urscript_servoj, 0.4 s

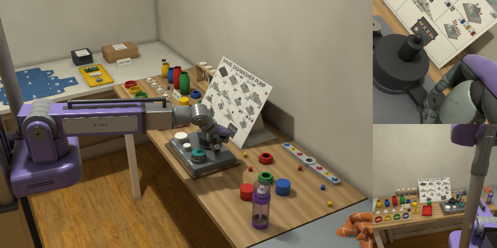R joints 8 85 78 24 -57 -43, 690 -15 915, -2 1 -100, 89 45 -2, 3, tips 14 31 122, 16 65 123, 7 32 75, -8 29 68, -17 30 59. Torso joints 662. Base. Camera 207 -1366 1856, 22 84 -50, 96 -28 -5
servoj([0.1451, 1.4899, 0.078, 0.4252, -0.9983, -0.7447])
rq_move(248)
set_thumb([0.014, 0.031, 0.122])
set_index([0.016, 0.065, 0.123])
set_middle([0.007, 0.032, 0.075])
set_ring([-0.008, 0.029, 0.068])
set_little([-0.017, 0.030, 0.059])
set_torso([0.662])
set_base([0.000, 0.000, 0.0000])

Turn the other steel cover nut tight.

servoj([-0.0128, 1.4871, 0.054, -0.2634, -0.9020, 0.4588])
rq_move(255)
set_thumb([0.018, 0.048, 0.116])
set_index([0.018, 0.050, 0.119])
set_middle([0.007, 0.032, 0.072])
set_ring([-0.008, 0.029, 0.064])
set_little([-0.016, 0.030, 0.059])
